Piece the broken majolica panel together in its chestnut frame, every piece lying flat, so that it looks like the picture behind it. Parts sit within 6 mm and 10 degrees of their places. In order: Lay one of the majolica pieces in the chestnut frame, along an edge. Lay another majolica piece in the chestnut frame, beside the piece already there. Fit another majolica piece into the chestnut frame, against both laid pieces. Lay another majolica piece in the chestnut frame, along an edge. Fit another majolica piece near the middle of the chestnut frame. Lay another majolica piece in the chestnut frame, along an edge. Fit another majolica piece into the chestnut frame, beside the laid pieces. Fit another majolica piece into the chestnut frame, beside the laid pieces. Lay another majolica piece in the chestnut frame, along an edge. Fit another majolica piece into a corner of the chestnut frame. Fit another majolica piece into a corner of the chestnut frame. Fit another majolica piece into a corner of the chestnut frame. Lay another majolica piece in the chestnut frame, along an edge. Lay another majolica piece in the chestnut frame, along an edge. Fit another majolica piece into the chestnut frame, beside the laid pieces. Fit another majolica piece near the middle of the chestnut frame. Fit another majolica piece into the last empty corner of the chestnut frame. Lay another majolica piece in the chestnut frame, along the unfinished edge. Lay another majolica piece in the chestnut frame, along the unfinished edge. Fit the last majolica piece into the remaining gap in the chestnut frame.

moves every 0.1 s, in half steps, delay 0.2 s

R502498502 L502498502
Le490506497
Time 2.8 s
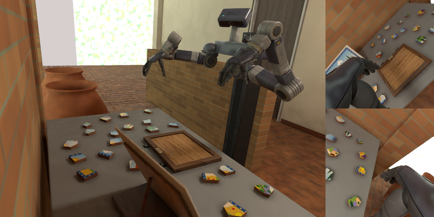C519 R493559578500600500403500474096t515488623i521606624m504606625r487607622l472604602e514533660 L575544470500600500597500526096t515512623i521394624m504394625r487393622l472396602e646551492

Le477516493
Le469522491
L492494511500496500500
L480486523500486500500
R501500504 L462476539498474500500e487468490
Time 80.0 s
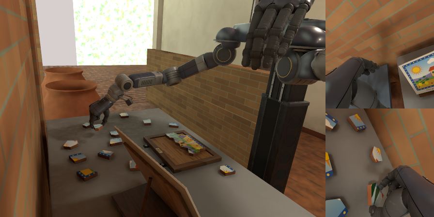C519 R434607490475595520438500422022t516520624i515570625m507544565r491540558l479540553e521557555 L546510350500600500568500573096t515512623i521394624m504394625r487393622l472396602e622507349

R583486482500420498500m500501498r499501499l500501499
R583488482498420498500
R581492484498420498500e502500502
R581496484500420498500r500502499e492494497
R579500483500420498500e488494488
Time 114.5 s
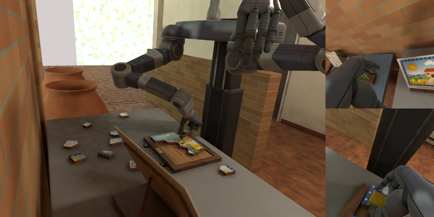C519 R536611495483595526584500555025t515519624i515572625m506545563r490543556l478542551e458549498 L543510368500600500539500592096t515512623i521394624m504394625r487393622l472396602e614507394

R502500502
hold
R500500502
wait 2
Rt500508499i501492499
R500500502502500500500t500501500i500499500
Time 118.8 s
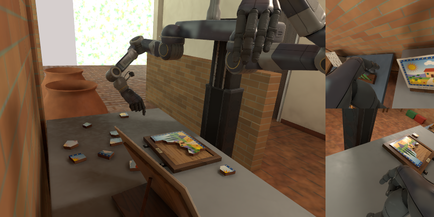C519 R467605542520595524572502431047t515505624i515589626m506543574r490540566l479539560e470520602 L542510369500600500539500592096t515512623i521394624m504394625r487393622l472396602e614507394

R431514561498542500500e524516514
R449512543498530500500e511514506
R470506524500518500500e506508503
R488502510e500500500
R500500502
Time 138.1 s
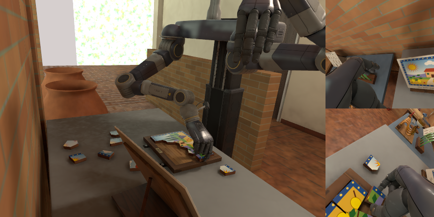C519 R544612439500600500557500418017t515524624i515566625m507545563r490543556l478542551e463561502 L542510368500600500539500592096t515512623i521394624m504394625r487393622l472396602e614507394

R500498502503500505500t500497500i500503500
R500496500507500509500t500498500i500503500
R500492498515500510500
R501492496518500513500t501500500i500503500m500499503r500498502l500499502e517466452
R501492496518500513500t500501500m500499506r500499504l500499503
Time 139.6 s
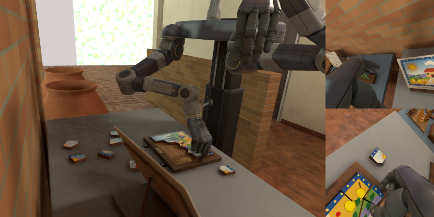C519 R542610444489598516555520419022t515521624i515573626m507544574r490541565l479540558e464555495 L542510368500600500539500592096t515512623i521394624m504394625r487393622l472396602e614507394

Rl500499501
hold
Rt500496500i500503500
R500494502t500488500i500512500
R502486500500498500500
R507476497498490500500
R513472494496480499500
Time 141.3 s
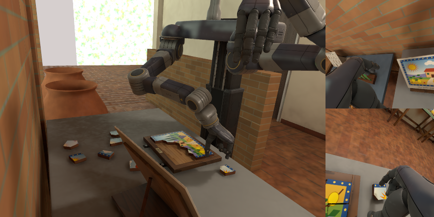C519 R559606431494600500599506509040t515509624i515585626m507544574r490540566l479539559e480550481 L542510368500600500539500592096t515512623i521394624m504394625r487393622l472396602e614507394

R525508483501452494500
R516504490501470496500
R507502495498486498500
R500500500498496500500
hold
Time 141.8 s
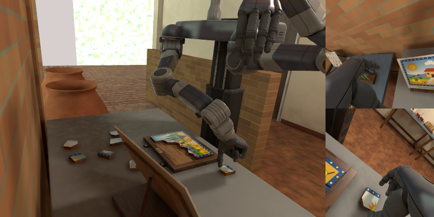C519 R567608425501600500585499552040t515509624i515585626m507544574r490540566l479539559e504547471 L543510368500600500539500592096t515512623i521394624m504394625r487393622l472396602e614507393

R499500504500500502500
hold
Rt500505500i500497500
R500508502t500506500i500496500
R499518504i500496500e506500499
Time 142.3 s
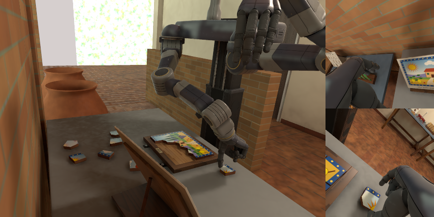C519 R566609425500600500585500552039t515510624i515584626m507544574r490540566l479539559e505547471 L543510368500600500539500592096t515512623i521394624m504394625r487393622l472396602e614507394

R499522504t500504500i500495500
R499518504t500503500i500495500
R499516504t500503500i500495500
R500514502t500503500i500494500
R500512502t500504500i500494500
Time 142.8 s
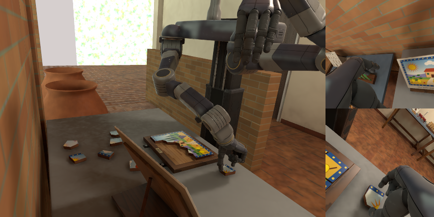C519 R566614426500600500585500552029t515516624i515577626m507544574r490540566l479539559e506548471 L542510368500600500539500592096t515512623i521394624m504394625r487393622l472396602e614507394

R499508504t500504500i500499500
R499504504t501503499i501496499
Rt501508499i501490498m500500498r500500498l500501499
Rt501513498i502484497m500500497r500500497l501500497
Rt501514498l501501497
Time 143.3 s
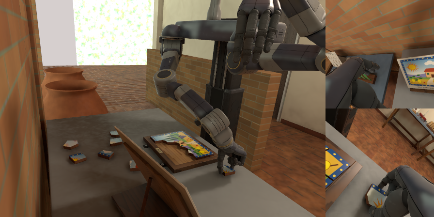C519 R566616425500600500585500552026t515518624i515574625m507544574r490540566l479539559e507549472 L542510368500600500539500592096t515512623i521394624m504394625r487393622l472396602e614507394

Rt501515497i502485497m500500497r500500497
R500496502m500500497r500500497l501500498
R500474502m500500497l500500498
R497452504500504500500m500500497r500500497l500500498
R480454511498526500500
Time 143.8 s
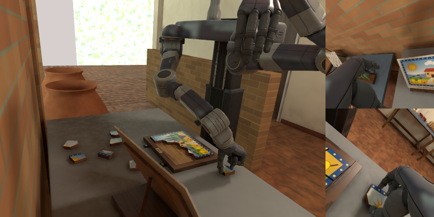C519 R566615425500600500585500552025t515519624i515573625m507544569r490540561l479540556e507549472 L542510368500600500539500592096t515512623i521394624m504394625r487393622l472396602e614507394

R465464519500548500500m500500497r500501497l500501498e395510529
R452474523500564500500e384514546
R446482526500574500500m500500497l500501498e386520562
R443488528500580498500r499501499e394522573
R443494530500584498500e406516575
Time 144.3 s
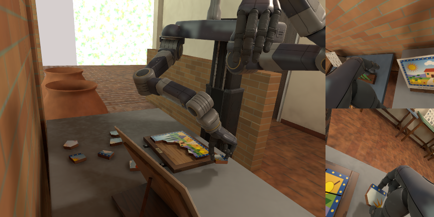C519 R558605429499600500599501515025t515519624i515573625m507544565r491541558l479541553e486550477 L542510368500600500539500592096t515512623i521394624m504394625r487393622l472396602e614507393

R443500530500584500500m500501499r499501499l500501499
R443504530502582500500
R443506528500580498500
R446510526500578500500r500502499
R454510522500566500500
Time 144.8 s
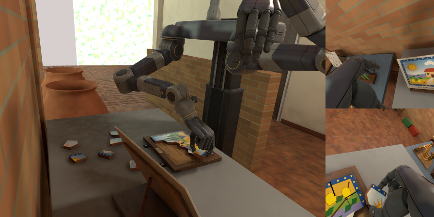C519 R541605436500600500581500441025t515519624i515573625m507545563r490542556l478542551e461554498 L542510368500600500539500592096t515512623i521394624m504394625r487393622l472396602e614507394

R467508515500548500500
R480504509500530502500
hold
hold
hold
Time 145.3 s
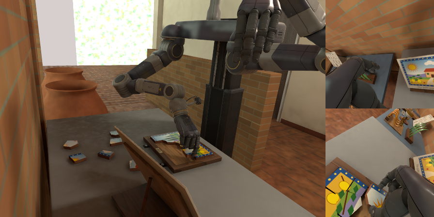C519 R532607440500600499545499411025t515519624i515573625m507545563r490543556l478542551e458563512 L543510368500600500539500592096t515512623i521394624m504394625r487393622l472396602e614507394

hold
R497508506498500498500
R495518505494500497500
R497520506492500497500
R499516504492500497500
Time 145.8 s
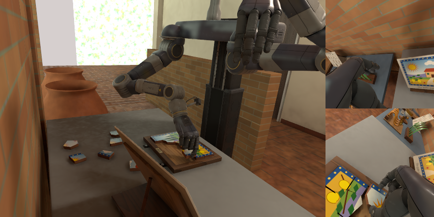C519 R531609440501600498545498411025t515519624i515573625m507545563r490543556l478542551e458565515 L542510368500600500539500592096t515512623i521394624m504394625r487393622l472396602e614507394

R504512503
R506508501
R506504499
R506500499
R504500501
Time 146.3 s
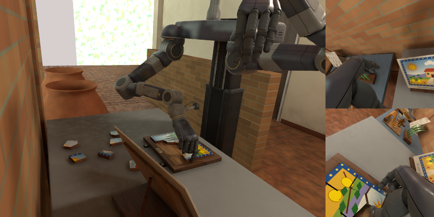C519 R532612440503600495545494411025t515519624i515573625m507545563r490543556l478542551e459567517 L542510368500600500539500592096t515512623i521394624m504394625r487393622l472396602e614507394

Rt502515498
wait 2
R502500502500500498500t501508499i500493499
Rt500500499i500501500
R502498502t500499500i500502500
R502496502t500498500i500503500
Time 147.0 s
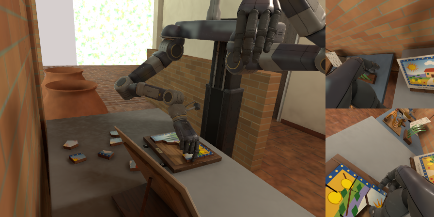C519 R533612440503600495545494411026t514518624i515573625m507545563r490543556l478542551e460567517 L542510368500600500539500592096t515512623i521394624m504394625r487393622l472396602e614507394

R502488502500500502500t500497500i500503500
R498480502t500492500i500508500m500499503r500499502l500499501
R481472505500508500500t500489500i500513500m500499506r500496504l500500503
R460470508500516500500t501491500r500499505l500499504e483490522
R423474515500530500500m500500506r500499503l501497504e477492549
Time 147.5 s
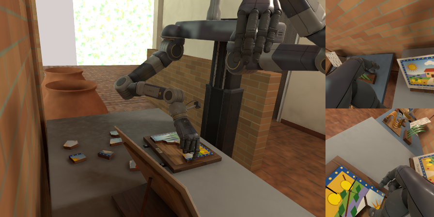C519 R532609440502600495545495411035t514512624i515580625m507544565r490543557l478541551e459566517 L543510368500600500539500592096t515512623i521394624m504394625r487393622l472396602e614507394

R392482523500544500500m499500505r500501505l501498505e479500574
R377484525502550500500m499500505
R371484524502552502500
R369486523502552502500r500500502l500500502
R369490523502552500500e497498562
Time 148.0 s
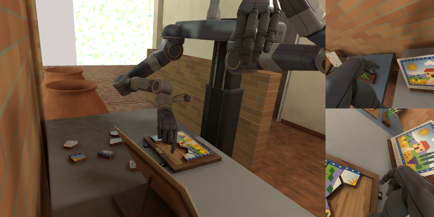C519 R510604443501600495515495401046t515505624i515588625m506544573r490541563l479539558e454566531 L542510369500600500539500592096t515512623i521394624m504394625r487393622l472396602e614507394

R369494523502554500500e498496552
R369500525504554501500r500499501e504498543
R369504525502552500500e505500535
R369506523502552500500e504502525
R369508523502552500500e504502515
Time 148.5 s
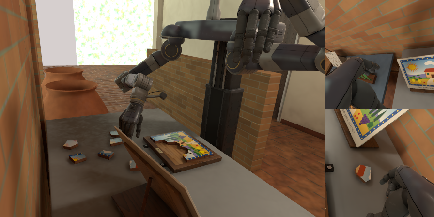C519 R473602450499600497465497406046t515505624i515588625m506544574r490541565l478539560e454566548 L542510368500600500539500592096t515512623i521394624m504394625r487393622l472396602e614507394

R371510524502552500500e501500506
R371512526502552500500e499498496
R373514524500552500500e494496487
R382514521500548500500e491492480
R394512519500544500500e489490476
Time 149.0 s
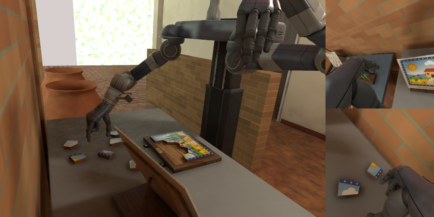C519 R434605457500600500421499438046t515505624i515588625m506544574r490540566l478539560e454566551 L542510368500600500539500592096t515512623i521394624m504394625r487393622l472396602e614507394

R415510516500534500500
R439508513500524502500
R471502508500514502500
R492500503
hold
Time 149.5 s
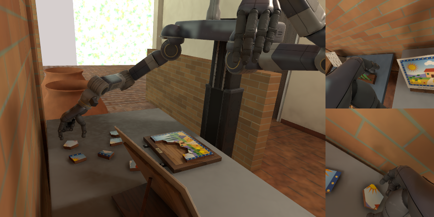C519 R411608460500600500406500466046t515505624i515589625m506544574r490540566l478539560e452564547 L542510368500600500539500592096t515512623i521394624m504394625r487393622l472396602e615507394

hold
hold
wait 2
R504498501
hold
hold
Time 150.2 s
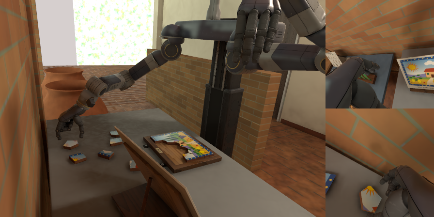C519 R410609460500600500405500468046t515505624i515589625m506544574r490540566l478539560e452564547 L542510368500600500539500592096t515512623i521394624m504394625r487393622l472396602e615507394

hold
R500510502t500506500i500495500
R500520502
R502522502i500495500
R502520502t500505500i500495500
R501518504t500504500i500495500
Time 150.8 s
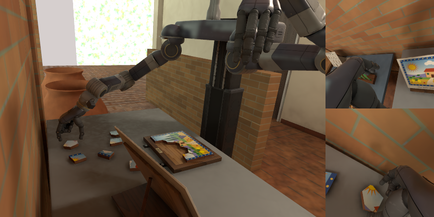C519 R410611460500600500405500468040t515510624i515584625m506544574r490540566l478539560e453566546 L542510368500600500539500592096t515512623i521394624m504394625r487393622l472396602e615507394

R502514502t500504500i500495500
R502510502t500504500i500495500
R502508502i500495500
R500506502t500502500i500497500
Rt501508500i501491499m500500498r500500498l501500498
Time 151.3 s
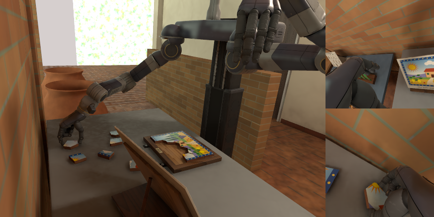C519 R410615460500600500405500468033t515514624i515579625m506544574r490540566l478539560e455567546 L542510369500600500539500592096t515512623i521394624m504394625r487393622l472396602e615507394

Rt501513499i502486498m501500497r500500497
Rt502514498l501501497
Rt501516498i501485498m500500497r500500497l501500497
R502496502i501485498m500500497r500500497
R506478501m500500497l500500498e490488501
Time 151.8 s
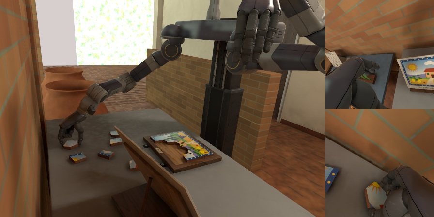C519 R410616460500600500405500468031t515515624i515577625m506544572r490540564l479539558e455567546 L542510369500600500539500592096t515512623i521394624m504394625r487393622l472396602e614507394

R514458500500498500500m500500497r500500497l500500498
R553456498500492500500
R594464494500486500500m500500497r500501497l500501498
R615470490500482500500e510510503
R621474489500482500500m500500497r500501498l500501498e507508497
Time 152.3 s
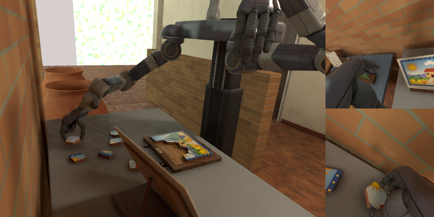C519 R415609460500600500406500465030t515515624i514577625m506544567r490540560l479539554e454566547 L542510368500600500539500592096t515512623i521394624m504394625r487393622l472396602e615507394

R623478490502482500500e508510487
R625482488502480498500e507512479
R625486488500480498500m500501498r500501499l500501499e508514473
R625492490500480498500e511514465
R625498490500480500500e514516458
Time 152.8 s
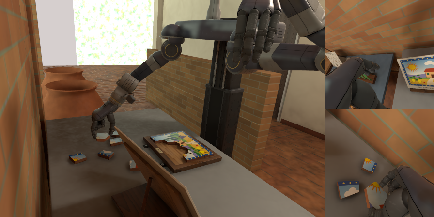C519 R448603457499600500414500450030t515515624i514577625m506544564r490541557l478541552e456569546 L542510368500600500539500592096t515512623i521394624m504394625r487393622l472396602e615507394

R625504490500480500500r499501499e515516450
R625508490500480498500e520516444
R623508490500482498500e525516439
R623510490500482500500e532516434
R621514489500480500500e538514433
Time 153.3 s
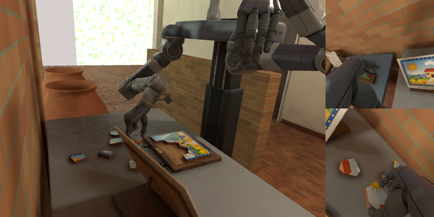C519 R482603453500600500425500434031t515515624i514577625m506545562r490542556l478542551e460573534 L542510368500600500539500592096t515512623i521394624m504394625r487393622l472396602e614507394

R613516490500482500500e539512439
R600514492500484498500e540510445
R578510495500488498500e532508458
R555508498500492500500
R528504500498496500500
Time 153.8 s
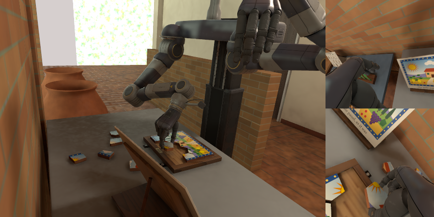C519 R514607450499600501437500423031t515515624i514577625m506545562r490542556l478542551e471577516 L543510368500600500539500592096t515512623i521394624m504394625r487393622l472396602e614507394

R508500501498498498500
hold
hold
hold
hold
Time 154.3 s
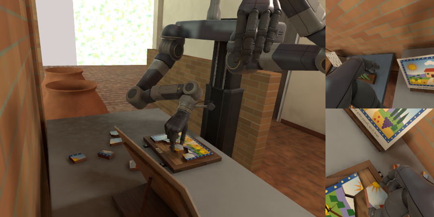C519 R521608449500600500440500420031t515515624i514577625m506545562r490542556l478542551e474578513 L542510368500600500539500592096t515512623i521394624m504394625r487393622l472396602e614507394

R499506504
R497516504
R497518504
R499516504
R500514502
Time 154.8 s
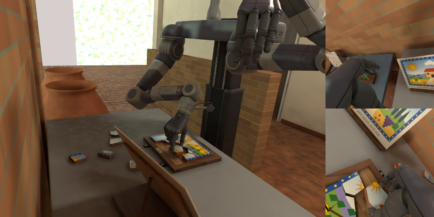C519 R521611449500600500440500420031t515515624i514577625m506545562r490542556l478542551e474579514 L542510368500600500539500592096t515512623i521394624m504394625r487393622l472396602e614507394

R500512502
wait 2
Rt501511498i502488498
Rt500504500i500496500
R500500502500500498500t500499500i500501500
R500500502504500499500t500498500i500502500
